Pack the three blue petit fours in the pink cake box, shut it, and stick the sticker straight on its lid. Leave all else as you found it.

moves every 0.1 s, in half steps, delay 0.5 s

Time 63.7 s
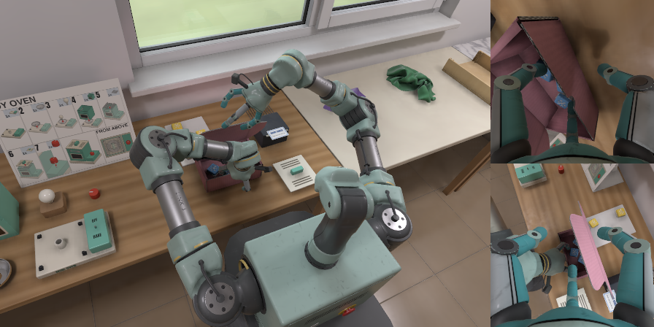C551 R502670431436576495532533589086t500449647i544526647m456526647e599661431 L511733425495593537543536417086t500551646i544474647m456474647e457647375

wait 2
R497498503 L499496496
R493498512
R489498521 L499496494
R486498528 L500498492
R487502524 L500498490
R491508514 L502498489
R498514500
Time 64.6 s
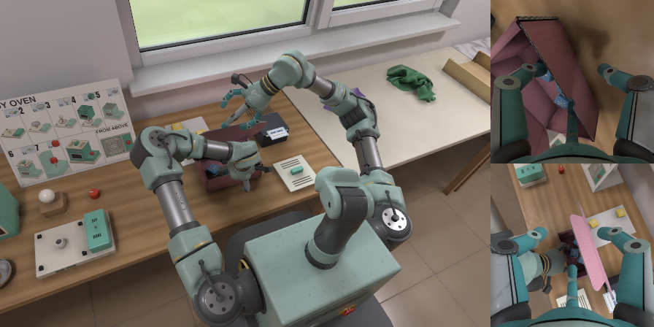C551 R502670431436576495532533589086t500449647i544526647m456526647e599661431 L511733424495593537543536417086t500551646i544474647m456474647e456647375

R502518489
R505518485 L503498493
R505514485 L504498489
R504504489 L507498478
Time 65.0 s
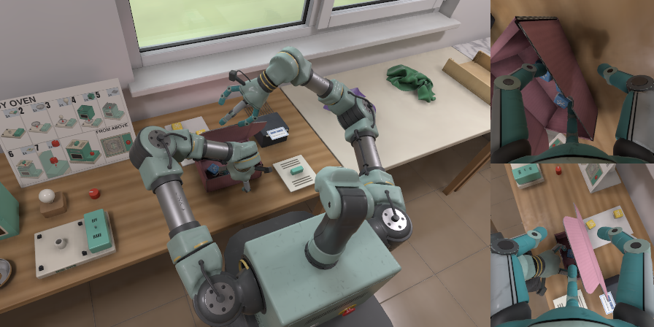C551 R500670435436576495532533589086t500449647i544526647m456526647e597661431 L511733424496593538543536417086t500551646i544474647m456474647e456647375

R501496496 L511496469
R499490502 L515496459
R497490505 L516498457
R495496505 L518498455
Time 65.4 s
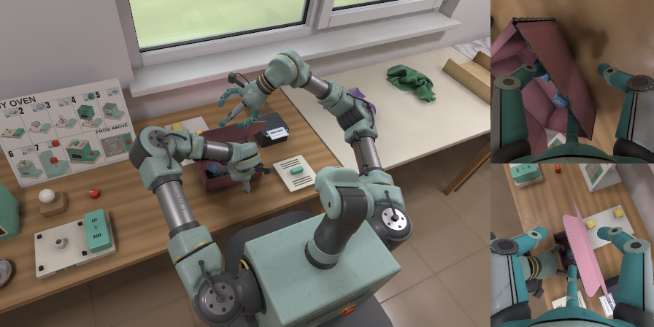C551 R500673435436576495532533589086t500449647i544526647m456526647e598663431 L511733423495593537543536417086t500551646i544474647m456474647e456647375

R495504505 L516498457m499501500
R495516503 L515498459
R497528503 L513498466i501501500m499502500
R497536505e499534502 L509498475
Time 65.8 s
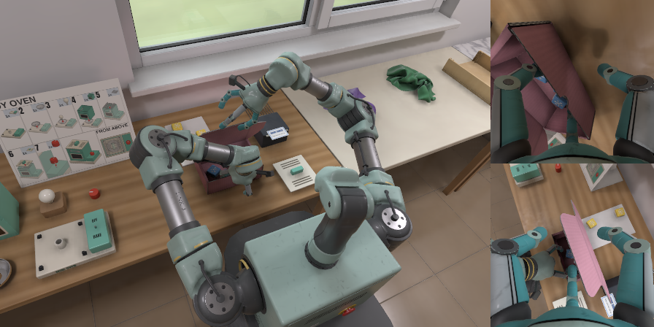C551 R500673434436576495532533589086t500449647i544526647m456526647e598663431 L513733419496593538543536417086t500551646i544474647m456473647e457646375

R497540507e499536502 L505498485
R496542509e497538503 L502498489
R495542512
R493542512
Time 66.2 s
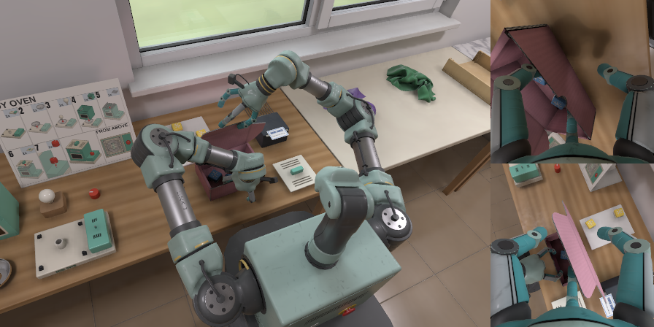C551 R500674436436576495532533589086t500449647i544526647m456526647e598664431 L515733412496593538543536417087t500551646i544474647m456473647e458645375

R493542512
R494536510
R496526507
R497514505
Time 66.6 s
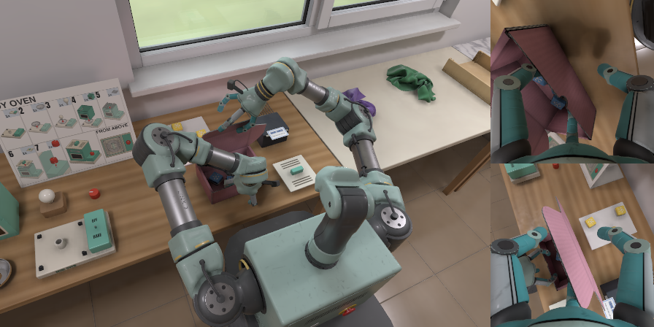C551 R499681437436576495532533589086t500449647i544526647m456526647e598670432 L516733410495593537543536417087t500551646i544474647m455474647e458644376

R498506500
Rm499500500 Lm501501500
hold
hold
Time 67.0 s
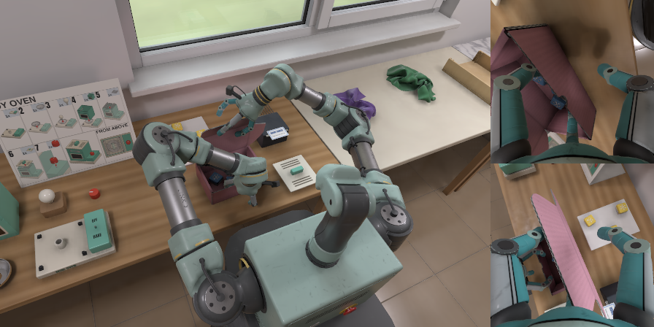C551 R498687439436576495532533589086t500449647i544526647m456526647e598674432 L516733410495593537543536417087t500551646i545474647m455475647e459644376

R506484499496502501500
R515470503489504505500
R529450508481506507500
R540442513474510510500 Lm501500500
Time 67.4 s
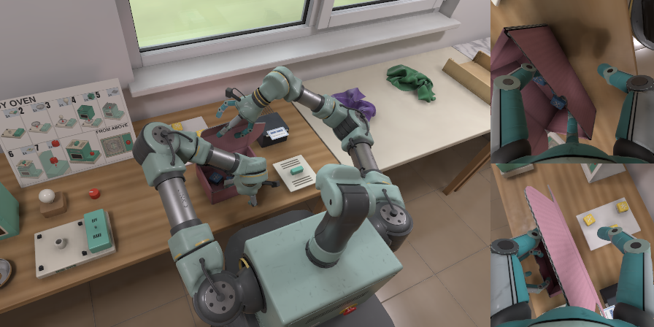C551 R498689440436576495532533589087t500449647i544526647m455526647e598674432 L516733410495593537543536417087t500551646i545474647m455475647e459644376

R549450525466512512500
R554470537462512513500 Lm501500500
R555494549459514516500e534542496 Lm500501500
R552514553461512516500m501500500
R539530542464512513500
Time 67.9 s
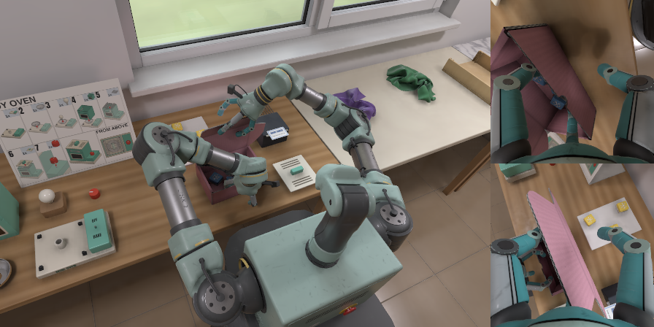C551 R500684441434575492533539586087t500449647i544526647m455526647e601673432 L516733410495593537543536417087t500551646i545474647m456475647e458644376

R524540525474508510500
R508538508488500509500
R502530500502492508500
R498514499514484509500
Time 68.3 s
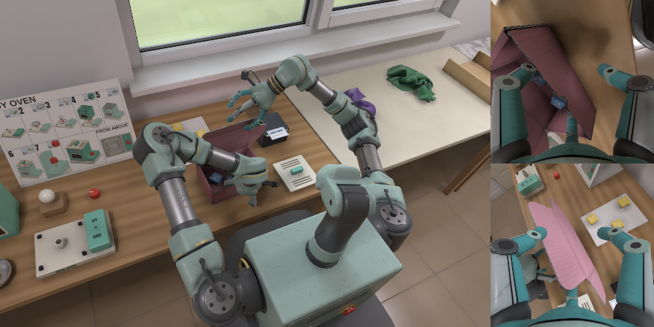C551 R508680447428567482535558574087t500448647i544526647m455525647e607677431 L516733410495593537543536417087t500551646i545474647m456474647e458645376

R498506499521480509500 Lm499500500
R499500496527478510500
R498500492527478510500
R499500488529478511500
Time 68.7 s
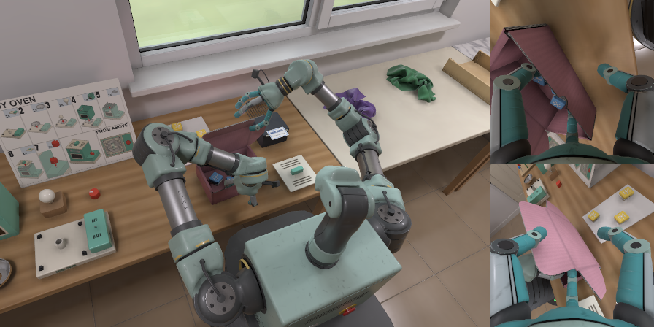C551 R512686451423559476534569564087t500448647i544526647m455526647e609684430 L516733410495593537543536417087t500551646i545474647m456475647e458645376

R500502484529480511500m501501500
R500506484532482513500
R500508484532484513500
R498514484534486513500m502503500 Li499500500
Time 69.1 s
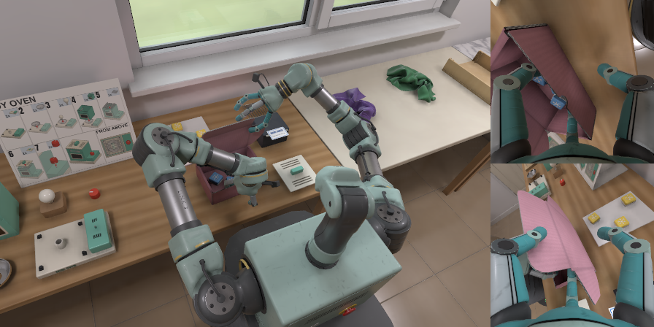C551 R512687451423558475523563574087t500448647i544526647m455525647e610685430 L516733410495593537543536417087t500551646i545474647m455474647e458645376

R499518486534488513500m503504500 Lm501500500
R497524488533488509500t500501500m503505500
R496530493530488503500m503506500
R494536499522492497500 Li499502500
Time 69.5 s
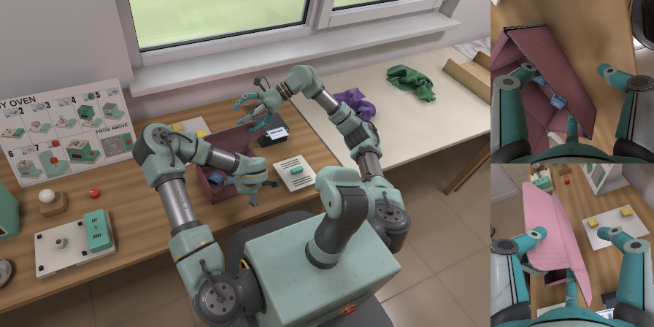C551 R513688449422557476511552585087t500448647i544526647m454523646e612687429 L516733410495593537543536417087t500551646i545474647m455475647e458645376

R493540504513496493500m503507501 Li499503500
R492542508505500488500t500504500m503508501 Lm500501500
R493540512498506484500m503507500 Li499504500
R491538514491512481500t500505500 Li498504500
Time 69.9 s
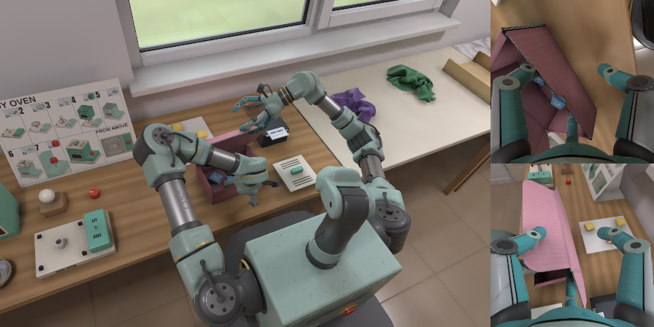C551 R513690447420556479502537593087t500447647i544526647m454522646e614690428 L516733410495593537543536417088t500551646i545472647m456474647e458645376

R494536516488516482500
R495530515488518484500t500505500m500504500
R496524511491516488500t500505500 Li498504500
R497516507m499502500
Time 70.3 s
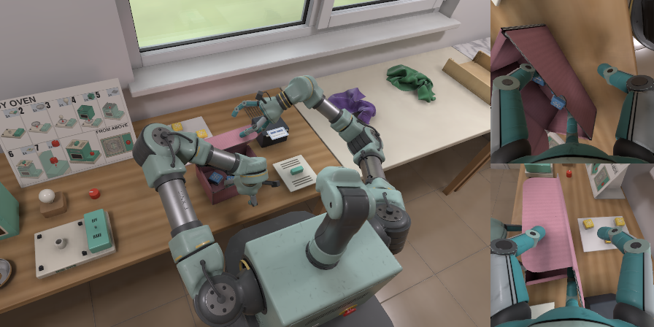C551 R512696448422560481501532595088t500446647i544526647m456526647e614690428 L516733410495593537543536417088t500551646i545473646m456474647e458645376

R497510503497506495500t500506500
Rm499500500
Rt500506500 Li497504500
Rm499499500
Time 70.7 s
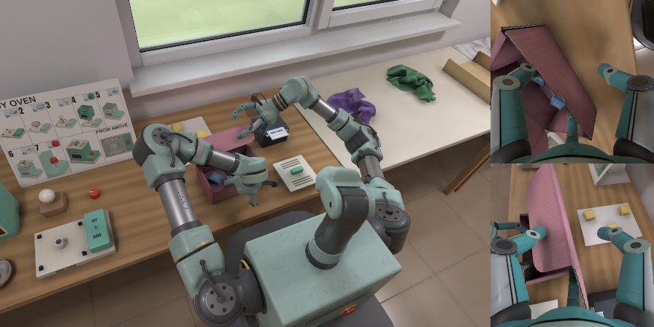C551 R512701450426565482511538592088t500447646i544526647m457529647e612689429 L516733410495593537543536417087t500551646i545473647m455474647e458645376

Rt500506500m499497500
hold
hold
Rt500506500
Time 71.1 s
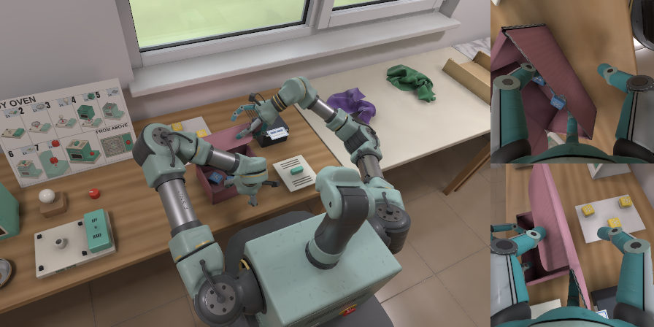C551 R512702451427566483515540591088t500448646i544526647m456529647e611689429 L516733410495593537543536417087t500551646i545474647m455475647e458645376

R497502503497502497500
R494502508492502494500
R489502515483502490500
R487502522476502485500
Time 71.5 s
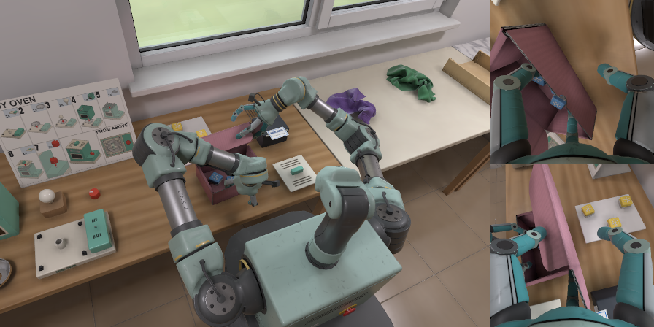C551 R511702451427566483515540591087t500448647i544526647m455527647e611689429 L516733410495593537543536417087t500551646i545474647m455475647e458645376

R485502524474500484500
R484504526471500482500
R486504526471500482500 Li498504500
R485504524473502482500
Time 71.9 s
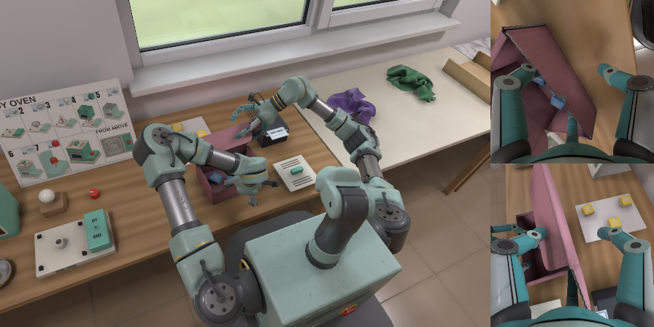C551 R511702452428567481516542590087t500449647i544526647m455526647e609688430 L516733410495593537543536417087t500551646i545474647m455475647e458645376

R490496517481504482500
R494488508493508481500
R501476498510510481500
R507468486520512481500t500504500
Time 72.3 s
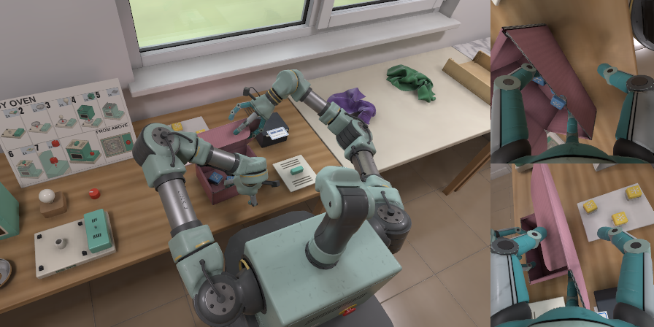C551 R509703456434569471519553583087t500449647i544526647m455526647e600682431 L516733410495593537543536417087t500551646i544474647m455475647e458645376

R510462481525512484500
R509462477522510491500
R508466480511504504500t500502500 Li499503500
R506470482502500516500t500501500e522522499 L500496498
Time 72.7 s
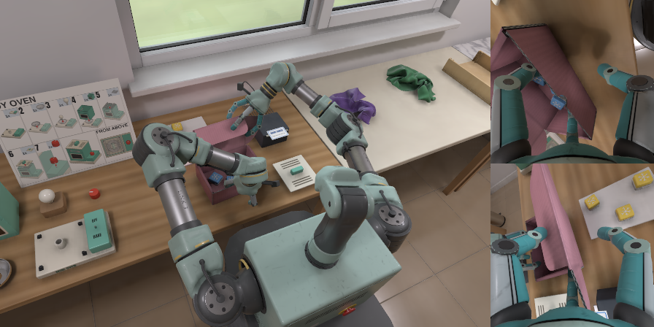C551 R508702458439572466526559577086t500450647i544526647m455526647e594676431 L516733410495593537543536417086t500551646i544475647m455475647e458645376

R506466490492500520500t500499500 L500484500i500502500
R509462502490502519500 L499468502
R508458508491504513500t500498500 L493446504500500498500i500501500
R509464510492504508500t500498500 L486430501499496494500i501498500
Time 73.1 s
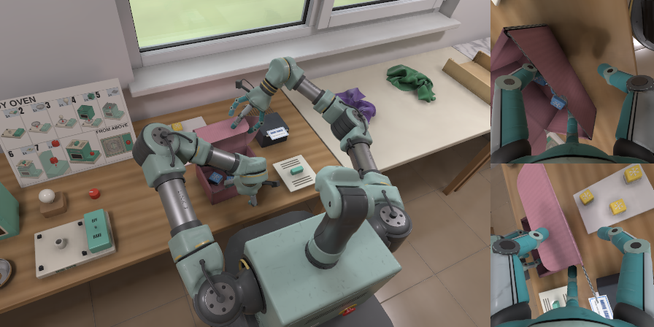C551 R509697456443579478534547581085t500452647i544526647m455526647e599673432 L516733410495593537543536417086t500551646i543475647m455475647e458645376

R503474505t500498500 L469418489498488484500
L447414476496480474500
R500492498t500499500 L425414462494474466500
L406414452493470463500
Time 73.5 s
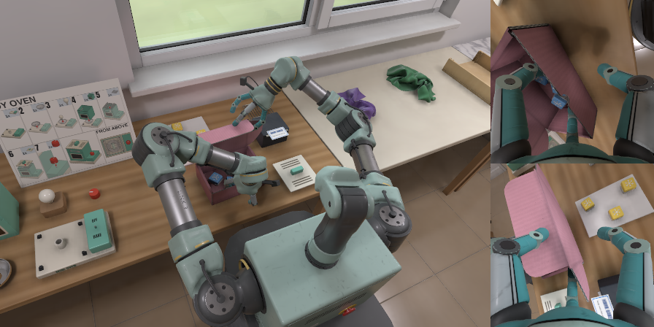C551 R510692456436573476530552580085t500451647i544526647m455526647e601675432 L516730410495593537543536417085t500551646i544477647m455475647e458642374

L395416449495468460500i500499500
L388418451494468458500
L386420463494468458500
L388422479494466458500
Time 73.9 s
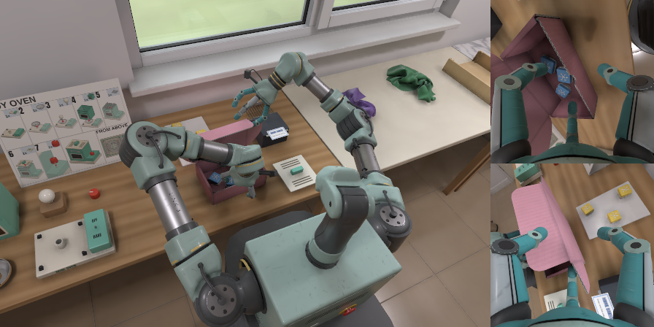C551 R511688457434571475530556578087t500449647i544526647m455526647e601674432 L511718409501593536551530420086t500551646i544475647m455475647e446637364

L397422506494466458500
L405422533494466458500
L421422566494468458500
L436424593496468458500
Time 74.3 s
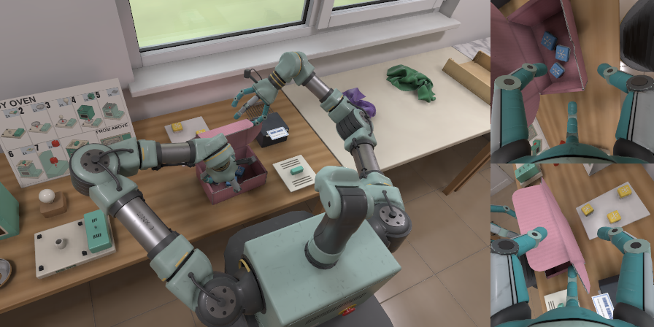C551 R511688457434571475530556578087t500449647i544526647m455526647e601674432 L495705402515593534569515429086t500551646i544474647m455475647e425639342

L451432614497468460500
L464440624497468462500
L475454611496474468500
L484468590498480476500
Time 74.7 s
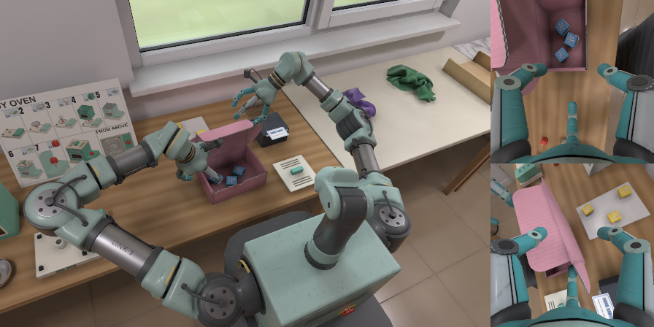C551 R511688457434571475530555578087t500449647i544526647m455526647e601674432 L479693403530589535582495443086t500551646i544474647m455475647e416644328

Rm501500500 L492480560500486484500
L496488534
hold
hold
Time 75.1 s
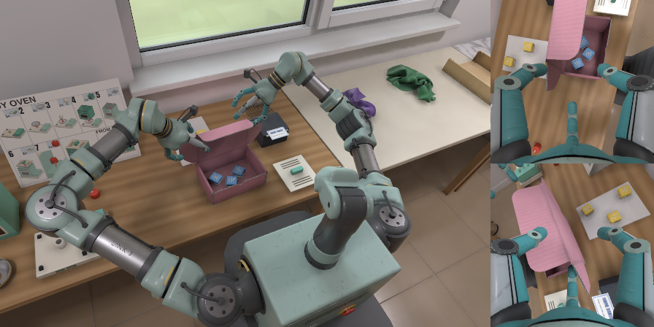C551 R511688457434571475530555578087t500449647i544526647m455526647e601674432 L471683421542582539587475458086t500551646i544474647m455475647e419646335

hold
hold
hold
hold
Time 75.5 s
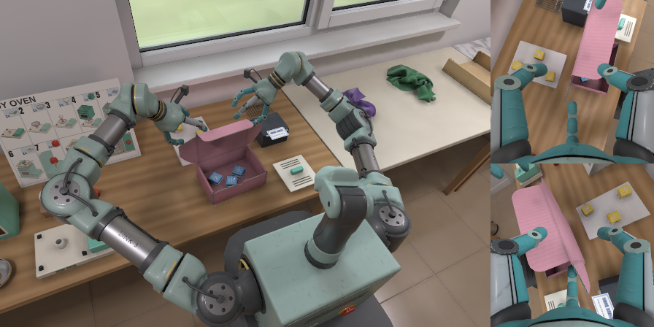C551 R511688457434571475530556578087t500449647i544526647m455526647e601674432 L470680431547578542587466465086t500551646i544474647m455475647e421647340

L503498497
hold
hold
L504498499
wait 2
L501498498
hold
R505496497504498499500t500508500i493496500m507496500 L501500498t500491500i493504500m507504500
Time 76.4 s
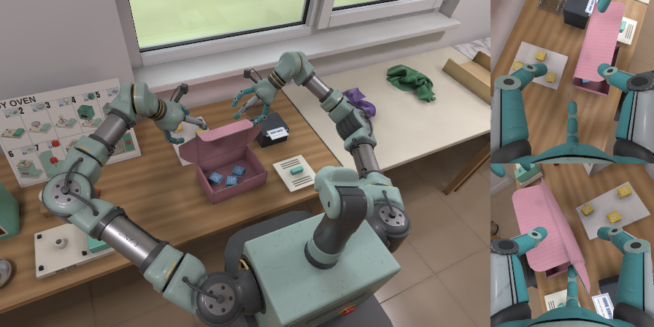C551 R511688457434571475530556578087t500449647i544526647m455526647e601674432 L470680431547578542587466465086t500551646i544474647m455475647e421647340

R511494495510494500500t500503500i496498500m504498500 L503504497500502502500t500497500i496502500m504502500
R521490493520488497500t500513498i483490497m517491497 L507510496503502503500t500487498i483510497m517509497e503498505
R533488492530482497500t500524494i470483490m530483490 L509518496503504505500t500495500i496503500m505502500
R539486493538476497500t500534489i462478482m539477482 L512522497503506505500i497502500m503502500
R538486495540472497500t500496502i507504503m494503503 L512524497506510507500t500494500i492505499m508505499
R529486499541470499500m481511508 L511520502509516510500t500499500i501500500m499500500
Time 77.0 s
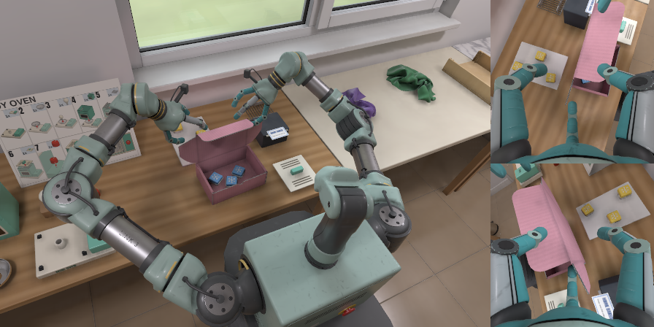C551 R511688457434571475529555578080t500453647i542524647m458524647e602674432 L470680431547578542587466465079t500547646i541476647m458476647e421648340

R515488501537466499500t500481506 L510512506511524514500m498499501
R500492502533462502500 L507504511514532515500t500502501i505497501
R492492502530458505500 L507500513516538517500
R486496501526456506500t500500499 L509498512519542518500
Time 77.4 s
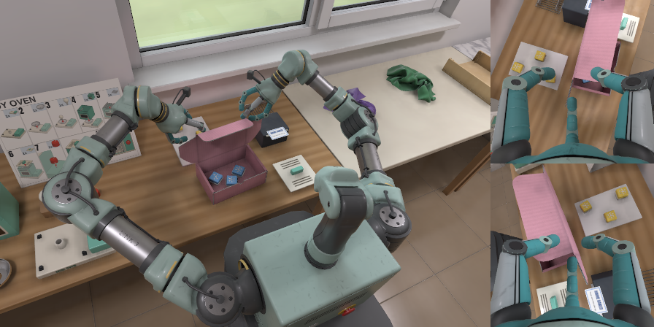C551 R516687456437575480522541588013t500481640i510506636m490506636e607671431 L471683431546578542587469463063t500541646i534480646m466480646e421648340

R485500497524454507500 L513500511521546518500
R484504494524456507500 L516504508520544516500
R487510489522460507500 L515510505518540514500
R493520487517472502500t500499501 L514520499511528512500
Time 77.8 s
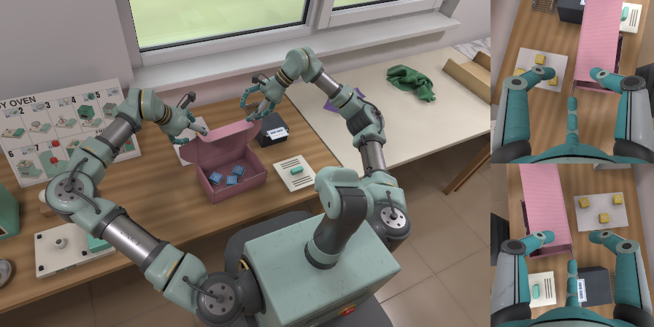C551 R518685457440579485504522597062t500461647i534520647m466519647e607668431 L472685432546579541583478450063t500540646i534481646m466480647e422649342

R499532486509492496500 L509530494500508510500
R505536488499512488500 L505538488489488507500
R511536493489528486500 L499536488482472500500
R511530495481536488500 L497530488479464491500
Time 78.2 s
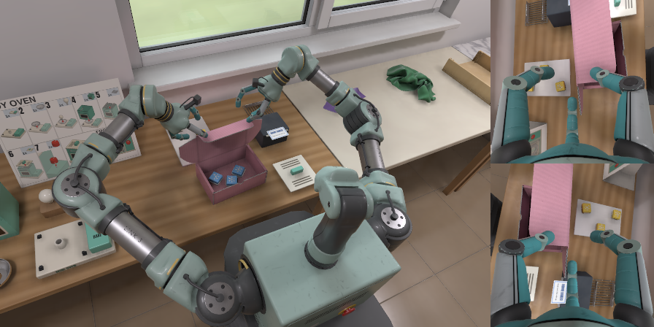C551 R516686457442579481480509598063t500461646i534520647m466520647e604666431 L474686434548579538570491429063t500540647i535480647m465480647e424650346

R514524497473540492500 L495524489479460482500
R514520497470540495500 L497522486480460476500
R513518495465538500500 L498520484483462471500
R512518491463534507500 L500518484484464467500
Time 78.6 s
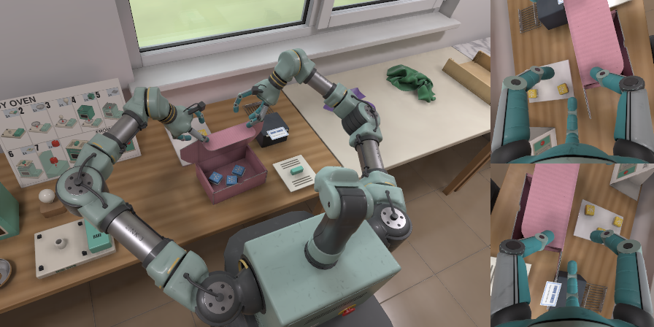C551 R515691455445581482476505597064t500460647i534520647m466520647e605668431 L475691433546581536567495426063t500540647i535480647m465480647e424651346

R514518489460532512500t500501499e521560495 L502518483487468462500
R513518487458528514500 L504518483488470458500
R513518485459526516500t500502499 L506520482489474455500t500499499
R510520481458520520500m496497501 L508522482493480454500
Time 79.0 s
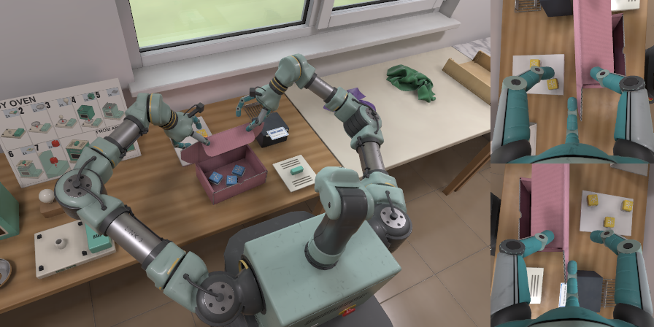C551 R517695455445581482497520598064t500460647i534520647m466520647e607672431 L475695432546581536580480443063t500540647i535480647m465480647e422653344

R508524480458512524500t500504500m495497501 L512524483497488451500t500497499m496503500
R505526476457504529500m494497501 L517526484502496448500t500498499i498501499m497506500
R502528475458498533500t500506500m493497501 L519528485506502447500t500493499i492504498m503509499
R500530473463494534500m492497501 L521528485506506449500
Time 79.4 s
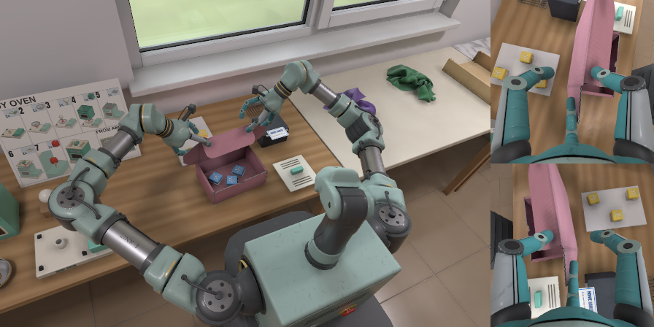C551 R519697453437573475511540591064t500458646i534520647m469522646e611680430 L475697429555574539582460459064t500542647i535480647m468478646e418660339

R501534471468488530500t500506499m491496501 L524530482508510457500
R504538464479482524500t500506499m491495501 L529534475507518470500
R508542457493474514500t500507499m494495501 L531540468509526486500t500492499i499501500m499506501
R511544452511470510500t500504499i496497499m503497500 L533544465513530503500t500490499i497502500m502506501
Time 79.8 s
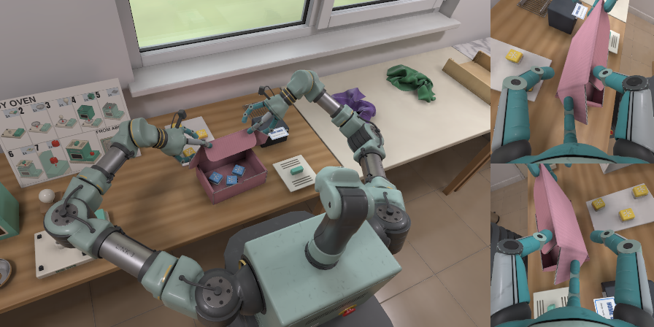C551 R521700450427558465510560579064t500457647i534520647m470523646e615691428 L477700427570558542572440464064t500545646i534481646m472476645e415672335

R514546454524472507500t500508498i491494497m512495498 L535546465518528516500t500491499i499501500m500504501e507514511
R511544458535476502500t500512497i485491495m518492496 L531544468523524527500t500492499i501499501m498503502e501496504
R510538465543482498500t500514497i486492496m518490496 L526538473521518536500t500494499i503498501m496502502
R508528471545488491500t500508499i496498500m508493499 L522530478518512541500t500497499i504498501m495501502
